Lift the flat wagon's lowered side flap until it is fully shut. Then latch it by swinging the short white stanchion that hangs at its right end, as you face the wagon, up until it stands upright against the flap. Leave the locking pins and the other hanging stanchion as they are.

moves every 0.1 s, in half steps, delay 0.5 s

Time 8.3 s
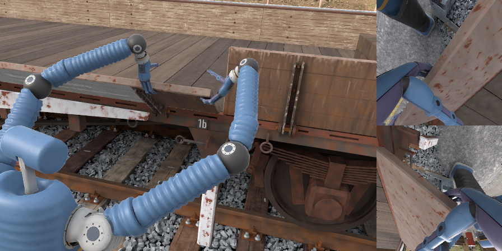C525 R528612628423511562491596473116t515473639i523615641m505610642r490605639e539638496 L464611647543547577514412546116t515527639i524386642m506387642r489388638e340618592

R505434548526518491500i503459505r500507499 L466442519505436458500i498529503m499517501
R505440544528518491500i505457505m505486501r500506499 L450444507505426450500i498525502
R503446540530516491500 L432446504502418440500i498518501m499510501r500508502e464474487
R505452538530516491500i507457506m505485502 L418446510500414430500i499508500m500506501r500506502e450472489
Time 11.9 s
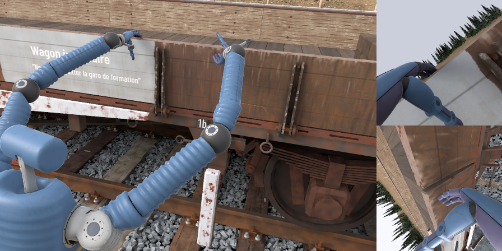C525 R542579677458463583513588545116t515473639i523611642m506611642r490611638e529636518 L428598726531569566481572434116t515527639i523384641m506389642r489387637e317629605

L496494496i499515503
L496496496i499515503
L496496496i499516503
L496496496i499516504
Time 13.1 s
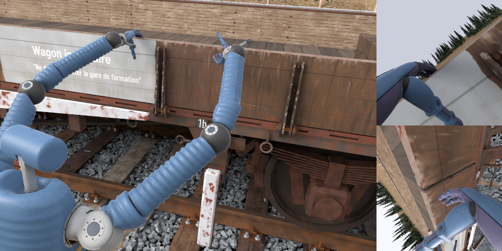C525 R542579678459463583513588546116t515473639i523611642m506611642r490611638e529636518 L430598730531568566481573434116t515527639i523390642m506389642r490390638e322631606

hold
Li499510502
Li500510502
R496494496 L496502498i500509502
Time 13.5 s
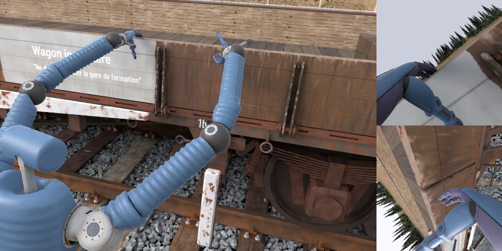C525 R542579678459463583513588546116t515473639i523611642m506611642r490611638e529636518 L430598731531568567481573434116t515527639i523392642m506389642r489389638e323631606

hold
R494494496 Li499508502
Li499507502
hold
Li499507501
R494502486 L496494492i499507501
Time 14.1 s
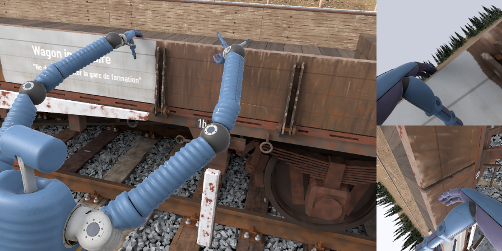C525 R542579678459463583513588546116t515473639i523611642m506611642r490611638e529636518 L430598731531567567482574435116t515527639i523392643m506389642r490388638e323631606

R487516464502500498500 L493480480i499506501
R482530438 L489464462e500484488
R478540417500498498500 L481448442i500504501e484474482
R474546405 L470446429i500504501e468474483
R472552405500498498500 L458454427i500498500e450478483
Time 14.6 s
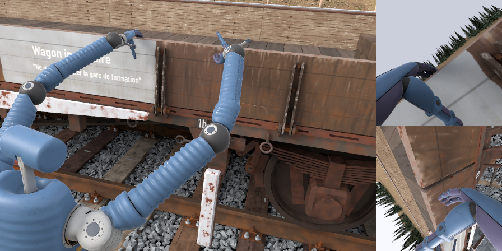C525 R542579677459463583513588546116t515473639i523611642m506611642r490611638e530636517 L430598731531567567482573435116t515527639i523392643m506389642r490388638e323631606

R468560413500498496500 L450470431i501494499e440482486
R470568419 L444482435e430484486
R472574423498498496500 L444490433i501497499e426488484
R474576425498496496500 L444494431e428492482
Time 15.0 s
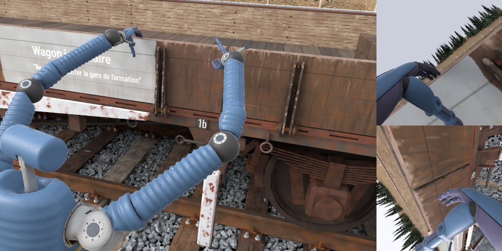C525 R539587665459463583514588546116t515473639i523611642m506611642r490611638e541641497 L428591724531568567482573434116t515527639i522395644m506389642r490388638e316625602

R472580429500496494500 L446494425e427494480
R474586435500496494500 L444496425e429496480
R474588441500496494500 L444498425e431498480
R475594447498496494500 L442504429e431502480
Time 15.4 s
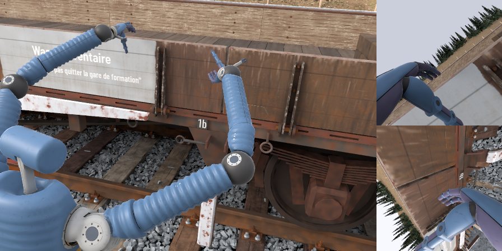C525 R534601646458463583515587547116t515473639i523611642m506611642r490611638e549649477 L418586709531567567482574435116t515527639i523390643m506389642r490388638e299621598

R477598455498496492500 L444504433e437502480
R479600461 L448502439e446504481
R481602462500498494500 L457502447e456504483
R485602462500498494500 L467502457e468504487
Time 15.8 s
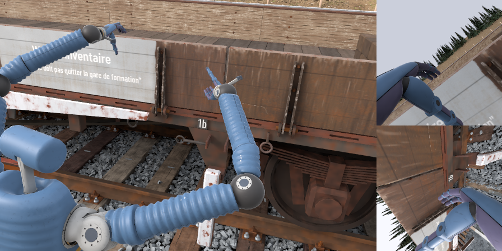C525 R528621631455465582517587547116t515473639i523611642m506611642r490611638e555662462 L406585693531567567482574435116t515527639i523390643m506389642r490388638e282620593

R489602464500496494500 L479500469e480502493
R491604466500496494500 L488498484e494502498
R493604468500496494500 Le502500502
R497604468498498494500
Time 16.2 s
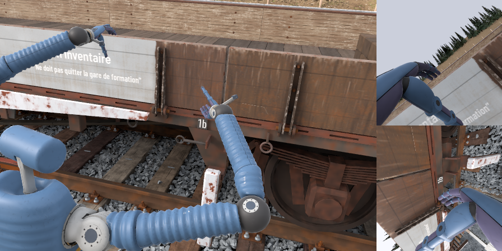C525 R524640623453467582520586546116t515473639i523611642m506611642r490611638e558676452 L397586681532567567482574435116t515527639i523390643m506389642r490388638e269621589

R501602468498498494500
R503602464500498494500
R507602462500496492500
R513600462500494488500
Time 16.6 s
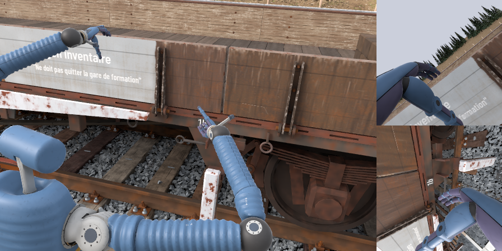C525 R523663616450469581523585547116t515473639i523611642m506611642r490611638e560691444 L393587676531567567482574435116t515527639i523390643m506389642r490388638e266621587

R517598464500490484500
R521598461500490484500e487550460
R523596461500490484500e485548458
R527598459500492484500
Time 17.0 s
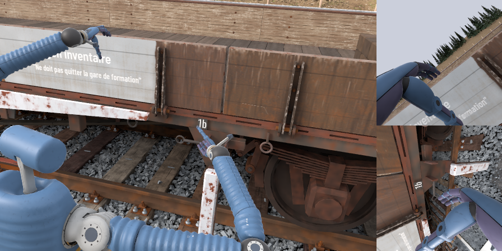C525 R524685609447471580525585547116t515473639i523611642m506611642r490611638e559706435 L393587676531568567481573435116t515527639i523390643m506389642r490388638e265621587

R529592461500492484500
R531596463500490484500
R533596465500490482500
R537594469500490482500
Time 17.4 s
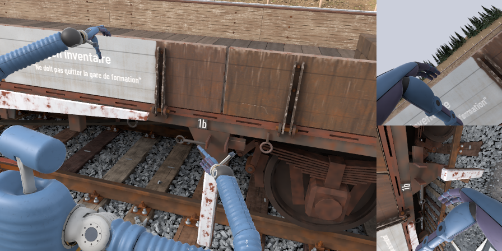C525 R528707601440477577531582548116t515473639i523611642m506611642r490611638e556718427 L394587676531568567481573435116t515527639i523390643m506389642r490388638e266621587

R539594473500492482500e486538486
R539594477500492482500e490530496
R542596481500490482500e492530502
R544596489500490482500
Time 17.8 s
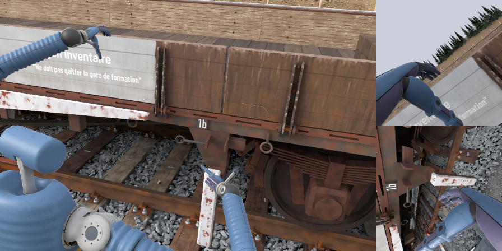C525 R534728593433485572537578551116t515473639i523611642m506611642r490611638e551730420 L393587676531568567481573435116t515527639i523390643m506389642r490388638e266621587

R544596501499490480500
R544594513499490480500
R541584523499490480500e515508552
R533568531500492484500e519498558
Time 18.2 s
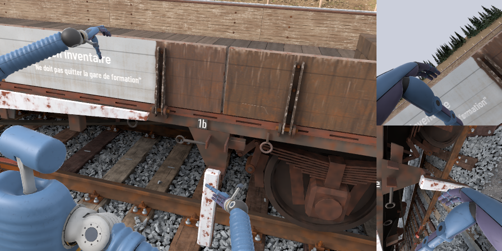C525 R542750588427494568543573553116t515473639i523611642m506611642r490611638e548738418 L394587676531568567481573435116t515527639i523390643m506389642r490388638e266621587

R529556533500492486500e513514558
R527550537500494486500e500548558
R523546543500494486500e486582564
R519544550500492488500e474600573
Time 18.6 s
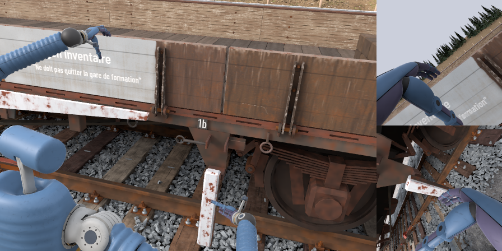C525 R552771589421504562548567557116t515473639i523611642m506611642r490611638e549743425 L394587676531568567481573435116t515527639i523390643m506389642r490388638e266621587

R517548558500492488500e464612589
R520554574500490486500e467594609
R518558586502488484500 L496498498
R518560590502488482500 L496498498
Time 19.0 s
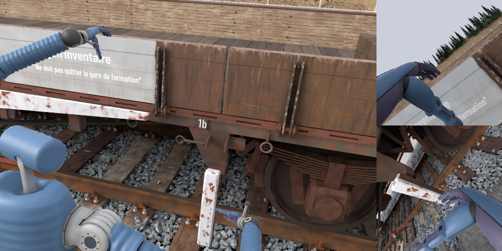C525 R559785596419512557551562560116t515473639i523611642m506611642r490611638e550752437 L394587676531568567481573435116t515527639i523390643m506389642r490388638e266621587

R512562588502490482500
R510564586502490482500
R506568582500490484500
R504574574500490484500
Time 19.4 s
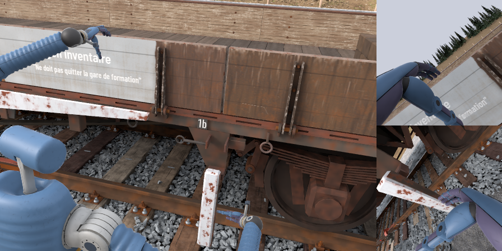C525 R563797610416519551551557564116t515473639i523611642m506611642r490611638e544771458 L393587676531568567481573435116t515527639i523390643m506389642r490388638e265621587

R500584564502490482500
R495592552502490484500
R491598540502492486500
R485602526500494490500
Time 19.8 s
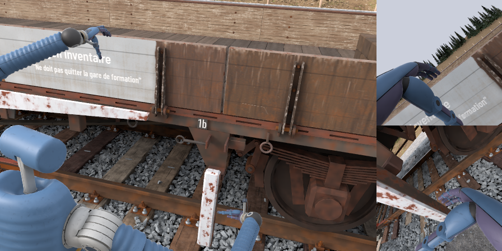C525 R566811628414529543552550569116t515473639i523611642m506611642r490611638e538777484 L393587676531568567481573435116t515527639i523390643m506389642r490388638e265621587

R471600521500496492500
R452590519502498494500
R439572522
R433550524500500496500e469522521
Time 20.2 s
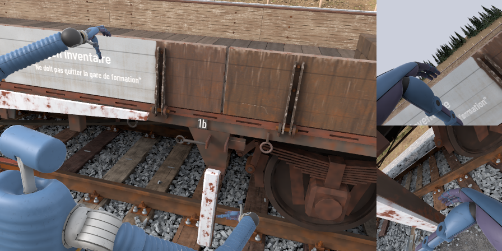C525 R567831641415537536551544574116t515473639i523611642m506611642r490611638e529780506 L393587676531568567481573435116t515527639i523390643m506389642r490388638e265621587

R435528524e476518511
R444516519e480516509
R462508511
R482500504
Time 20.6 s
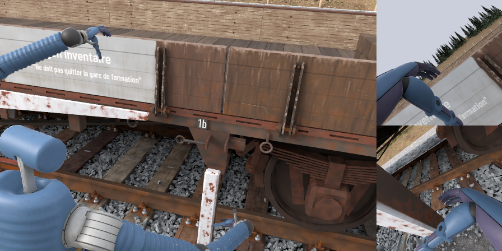C525 R560852646415541534550541576116t515473639i523611642m506611642r490611638e520784517 L393587676531568567481573435116t515527639i523390643m506389642r490388638e265621587

hold
hold
hold
hold
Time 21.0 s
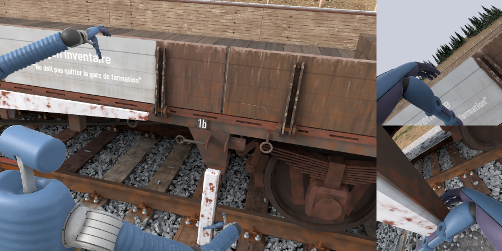C525 R548859651416542534551541576116t515473639i523611642m506611642r490611638e517788516 L393587676531568567481573435116t515527639i523390643m506389642r490388638e266621587

hold
R500494498 L494496496
hold
R500494500
L496498496
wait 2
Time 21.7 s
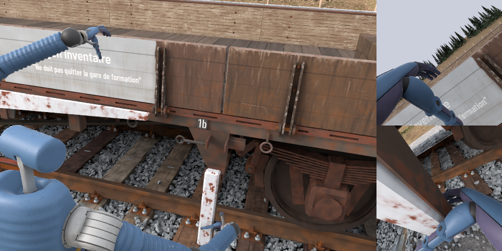C525 R547859651416542534551541576116t515473639i523611642m506611642r490611638e517789516 L393587676531568567481573435116t515527639i523390643m506389642r490388638e266621587

R494492484
R489490470498500502500
R489488458494498506500
R487484454492498508500
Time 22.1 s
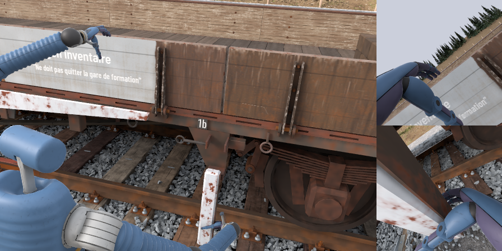C525 R547859651416542534551541576116t515473639i523611642m506611642r490611638e517788517 L393587676531568567481573435116t515527639i523390643m506389642r490388638e265621587

R487480444488498510500 L496496498
R484474428484500512500i498492503m499493501r497487504
R480468414482502516500i497489504m499491502r497484505e536500413 L492494490
R478462405480502519500i497487504m499489502r496481505 L492492488
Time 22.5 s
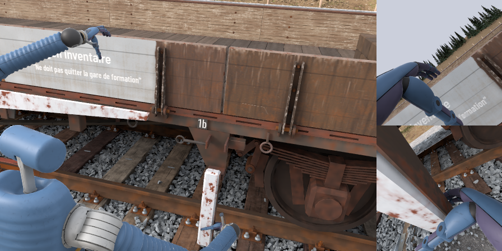C525 R545858647415541533550543576116t515473639i523612642m506612642r491619636e519790510 L393587676531568567481573435116t515527639i523390643m506389642r490388638e265621587

R475454399479502521500i496485504m499487502r496479505 L494494490
R473448397477502523500i496483505m499485502r496476505
R473442399477502525500i496483505m499484502r496474505 L494498500
R471436399475502527500i495483505m500483502r497472505
